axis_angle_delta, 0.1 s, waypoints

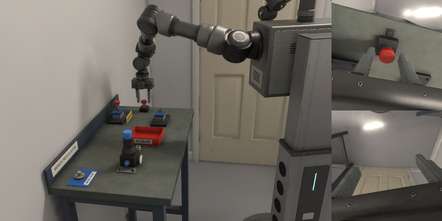R 457 -22 273, 0 0 -100, 0 100 0, 110. L 437 634 62, 0 1 -100, -28 -96 0, 48. Base. Camera -1099 655 649, 92 -8 -39, -10 -99 -4

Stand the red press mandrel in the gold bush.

right position: 0.0 0.0 0.0
left position: 0.0 0.0 -0.3; rotation: -0.76 -0.54 -0.36 0.6
base: 0.0 0.0 0.0
